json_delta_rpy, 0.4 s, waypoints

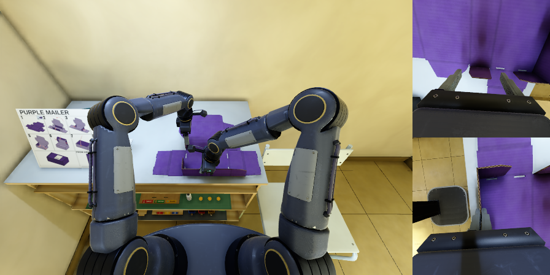R 412 20 63, 1 30 -95, 100 0 1, 2. L 599 97 95, 1 0 -100, -100 -1 -1, 90. Base. Head 0 50. Camera 50 0 741, 64 0 -77, 0 -100 0

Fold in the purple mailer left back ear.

{"right": {"position": {"x": -0.2, "y": 0.1, "z": 0.0}, "rotation": {"roll": 0.2, "pitch": 0.3, "yaw": 0.1}, "grip": 0.00}, "left": {"position": {"x": -1.9, "y": 21.5, "z": 5.5}, "rotation": {"roll": -0.1, "pitch": 0.6, "yaw": 0.1}}, "head": {"pan": 0.1, "tilt": -0.2}}
